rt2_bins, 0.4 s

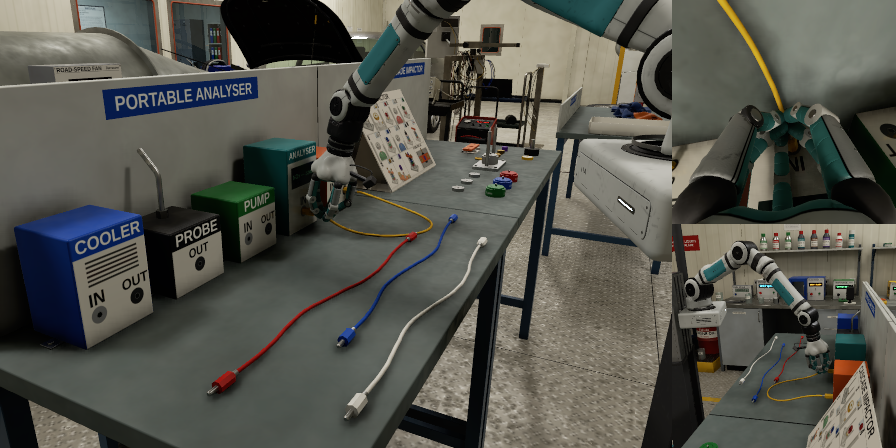R 623 -380 47, 23 -5 -97, 97 11 22, 5, tips 0 -11 146, 13 -6 146, 7 9 144, -8 5 144, -2 -3 139. Base. Camera 404 774 419, 16 -93 -32, -99 -17 0

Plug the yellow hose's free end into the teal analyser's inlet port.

0 127 128 128 128 128 128 217 128 127 129 129 128 130 128 129 130 127 129 130 126 127 130 128 128 128
